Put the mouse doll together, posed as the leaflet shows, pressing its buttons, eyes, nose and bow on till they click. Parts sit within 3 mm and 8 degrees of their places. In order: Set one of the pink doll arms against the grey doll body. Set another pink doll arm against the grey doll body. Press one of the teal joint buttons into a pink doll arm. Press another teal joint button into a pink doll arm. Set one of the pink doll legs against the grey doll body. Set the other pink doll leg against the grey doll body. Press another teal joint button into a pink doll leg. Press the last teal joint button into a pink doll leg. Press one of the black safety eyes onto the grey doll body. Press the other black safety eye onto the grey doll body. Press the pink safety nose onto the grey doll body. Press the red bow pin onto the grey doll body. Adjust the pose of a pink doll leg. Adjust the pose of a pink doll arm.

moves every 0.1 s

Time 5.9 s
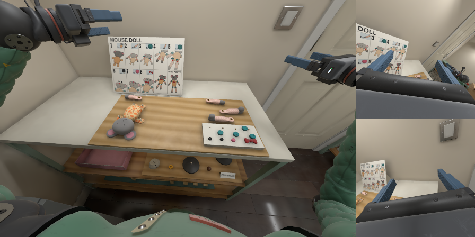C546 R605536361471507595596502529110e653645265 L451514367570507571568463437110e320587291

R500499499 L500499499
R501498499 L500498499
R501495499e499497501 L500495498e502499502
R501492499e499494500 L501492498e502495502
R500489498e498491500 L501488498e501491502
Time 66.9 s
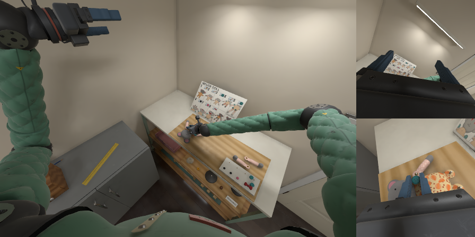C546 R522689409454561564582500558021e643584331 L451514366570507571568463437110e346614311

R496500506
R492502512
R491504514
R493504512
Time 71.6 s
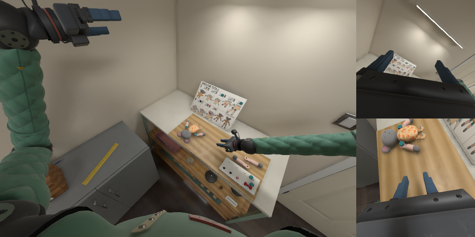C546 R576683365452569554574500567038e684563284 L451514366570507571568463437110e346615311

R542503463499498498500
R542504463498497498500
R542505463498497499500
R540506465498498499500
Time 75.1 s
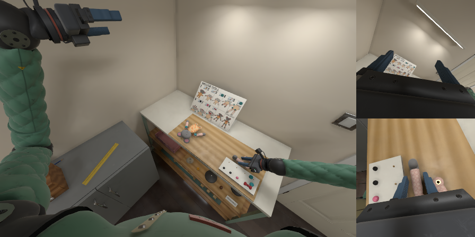C546 R606697340451573548570500572038e694564251 L451514367570507571568463437110e345615312

R499509499
R499502499
R499500499
hold
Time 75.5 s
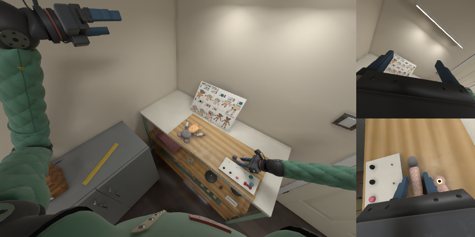C546 R606699340451573548570500572038e693567251 L450514367570507571568463437110e345615312

hold
R499498500500500500462
hold
R499499499
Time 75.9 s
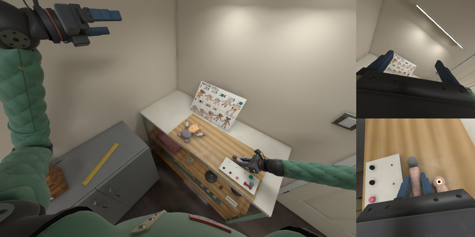C546 R606699340451573548570500572026e693567251 L451514367570507571568463437110e345615312

hold
hold
hold
R499495499500501499500
R498491501500502500500
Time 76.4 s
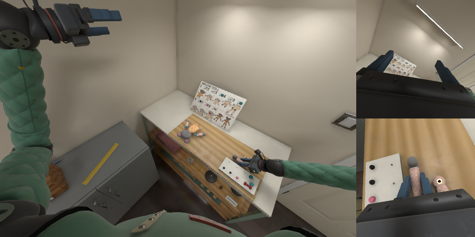C546 R606699340451573548570500571026e693567251 L451514367570507571568463437110e345615312

R495485507500505500500
R491481514500508500500
R484479524500513500500
R479481532501517500500
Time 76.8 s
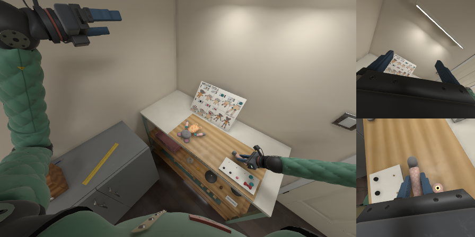C546 R603692346457573553578500563026e693566252 L450514367570507571568463437110e345615312

R475485538500519500500e491516534
R474488542500520500500e487516545
R474490543500520499500e484518549
R474493542501520499500e481521550
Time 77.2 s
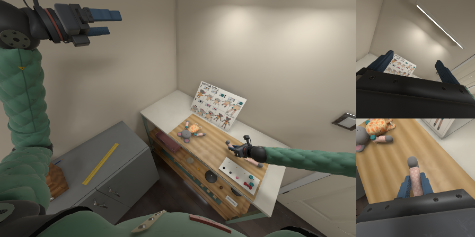C546 R593687363474573563592500539026e689572267 L451514367570507571568463437110e346615312

R473494542501520500500
R473495541501519500500
R473496541500520500500
R474497542500520500500
